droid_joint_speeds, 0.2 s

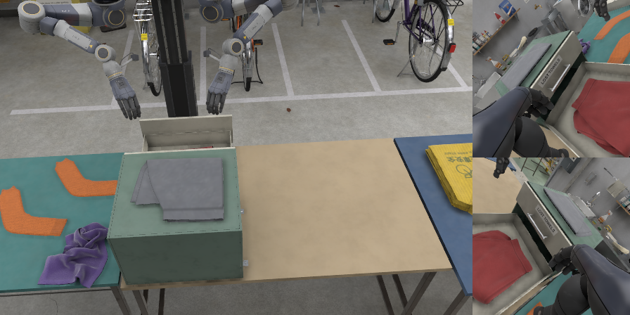R joints 60 99 -113 128 41 -38 64, 406 -136 1127, 8 4 -100, 86 50 9, 69, tips 15 5 124, 21 88 125, 4 89 125, -13 90 122, -28 91 109. L joints 75 101 -113 126 55 -28 42, 407 198 1128, 8 -4 -100, -86 50 -9, 69, tips 15 -5 124, 21 -89 125, 4 -89 125, -13 -90 122, -27 -90 109. Torso joints 766. Base. Camera 1754 222 2181, -70 3 -71, 6 100 -2

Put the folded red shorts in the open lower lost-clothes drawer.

[0.01, -0.03, 0.00, 0.00, -0.01, -0.01, -0.01, 0.27, 0.000, 0.000, 0.000, 0.000, 0.000, 0.000, 0.000, 0.000, 0.000, 0.000, 0.000, 0.000, 0.000, 0.000, 0.000, 0.10, -0.25, 0.14, 0.00, 0.10, -0.22, -0.28, 0.26, 0.000, 0.007, 0.000, 0.000, 0.000, 0.000, 0.000, -0.008, 0.000, 0.000, 0.000, 0.000, 0.003, -0.008, -0.001, 0.004, 0.000, 0.000, 0.00]
